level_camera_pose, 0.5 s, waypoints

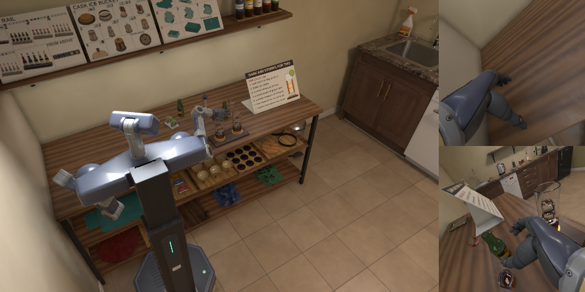R -15 1224 1720, 23 55 81, 96 0 -27, 62, tips 14 8 124, 24 86 125, 6 85 125, -10 40 66, -22 40 59. L -808 1265 1090, 3 100 2, 45 1 -89, 96, tips 15 12 123, 21 -106 124, 4 -106 125, -13 -107 122, -28 -104 102. Base. Camera 1328, -2 67 74, 100 3 0
R496806680523555581596500473062t500500500i500500500m500500500r500500500l500500500 L298816523503600502545501411096t500500500i500500500m500500500r500500500l500500500 B500500500

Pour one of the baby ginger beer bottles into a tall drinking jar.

R499813691522555581596500473063
